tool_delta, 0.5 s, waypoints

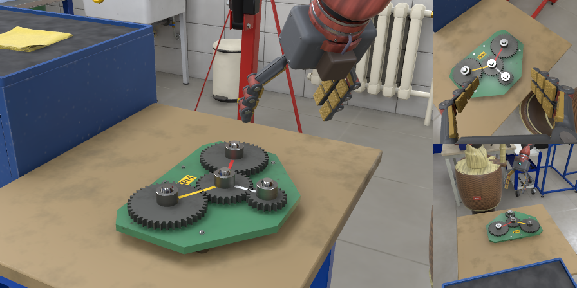R 97 269 681, -19 81 56, 95 1 32, 105. Camera 480, 0 43 90, 100 0 0

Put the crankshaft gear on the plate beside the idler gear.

R499499497499500500501
